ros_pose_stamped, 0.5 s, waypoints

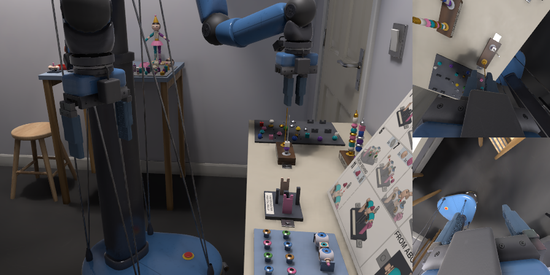R 373 -410 167, 0 0 -100, 0 -100 0, 94. L 502 102 150, 1 0 -100, -67 -74 0, 21. Base. Camera 886 -777 403, -57 74 -36, 80 61 -1
right_pose: {position: {x: 0.3729, y: -0.4103, z: 0.1672}, orientation: {x: -1.000, y: 0.000, z: 0.000, w: 0.000}}
right_gripper: {position: 0.0940}
left_pose: {position: {x: 0.5020, y: 0.1023, z: 0.1501}, orientation: {x: 0.933, y: -0.361, z: 0.004, w: 0.001}}
left_gripper: {position: 0.0211}
base: {forward: 0.0000, left: 0.0000, turn_left: 0.000}

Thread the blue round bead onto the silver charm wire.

right_pose: {position: {x: 0.3726, y: -0.4100, z: 0.1677}, orientation: {x: -1.000, y: 0.000, z: 0.000, w: 0.000}}
left_pose: {position: {x: 0.4800, y: 0.1726, z: 0.1006}, orientation: {x: 0.997, y: -0.083, z: 0.002, w: 0.001}}
base: {forward: -0.0001, left: 0.0004, turn_left: 0.000}
